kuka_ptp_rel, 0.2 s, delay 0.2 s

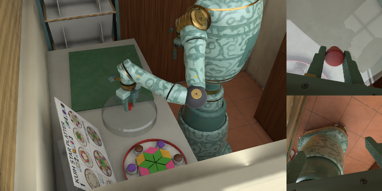R joints 32 44 -70 119 71 -103 101, 293 -175 -8, 0 1 -100, 0 -100 -1, 110. L joints -40 40 50 125 105 -128 30, 188 518 126, 1 -1 -100, -15 -99 1, 31. Torso joints 377. Base. Camera -381 1249 1034, 41 -61 -67, -83 -56 0

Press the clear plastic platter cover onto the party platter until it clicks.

R: PTP_REL {A1 0.04, A2 0.04, A3 0.00, A4 0.12, A5 0.06, A6 -0.10, A7 0.10}
L: PTP_REL {A1 -1.47, A2 -4.74, A3 7.08, A4 -3.34, A5 0.82, A6 -1.51, A7 -9.20}
L: GRIP(0.0)
